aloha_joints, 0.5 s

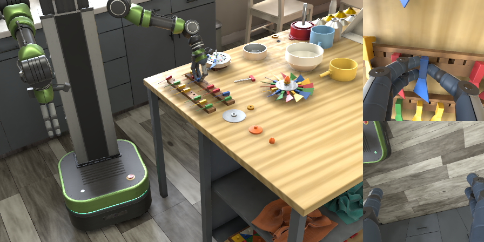R joints -4 55 20 3 -115 5, 659 -171 1046, 0 0 -100, 100 0 0, 126, tips 0 -75 146, 12 74 147, -12 74 147. L joints 71 -6 78 39 -57 104, 248 530 836, -3 -1 -100, 98 21 -3, 7, tips 0 13 145, 12 -12 146, -12 -12 146. Torso joints 837. Base. Camera 1911 -129 1810, -78 26 -56, 35 93 -6
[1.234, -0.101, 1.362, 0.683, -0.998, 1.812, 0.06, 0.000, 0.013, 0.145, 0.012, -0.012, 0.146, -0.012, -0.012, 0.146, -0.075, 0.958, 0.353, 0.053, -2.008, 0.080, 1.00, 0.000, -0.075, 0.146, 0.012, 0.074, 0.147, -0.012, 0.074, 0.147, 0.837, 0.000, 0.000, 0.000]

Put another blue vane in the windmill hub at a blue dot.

[1.294, -0.107, 1.615, 0.649, -1.283, 1.759, 0.00, 0.000, 0.004, 0.142, 0.012, -0.005, 0.144, -0.012, -0.005, 0.144, -0.076, 0.960, 0.350, 0.053, -2.007, 0.081, 1.00, 0.000, -0.075, 0.146, 0.012, 0.074, 0.147, -0.012, 0.074, 0.147, 0.837, 0.000, 0.000, 0.000]
